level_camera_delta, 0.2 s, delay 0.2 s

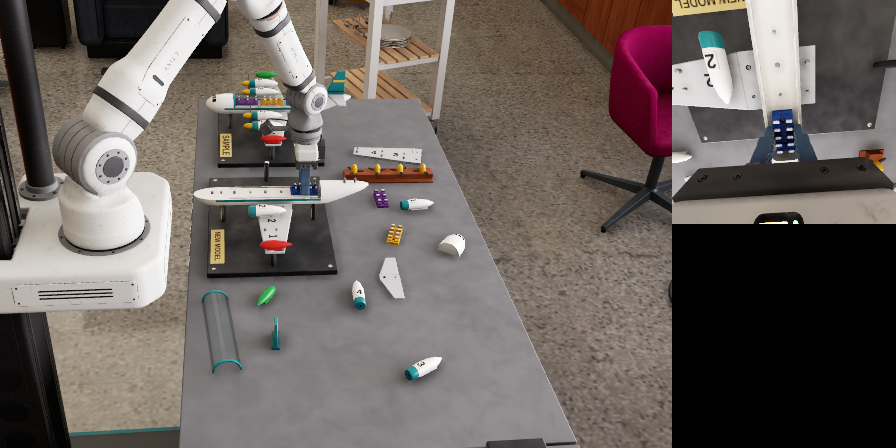R -24 966 1604, 0 100 0, -11 0 99, 27. Base. Camera 1073, 3 55 83, 100 -5 0

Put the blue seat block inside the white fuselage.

R500516500500500500474
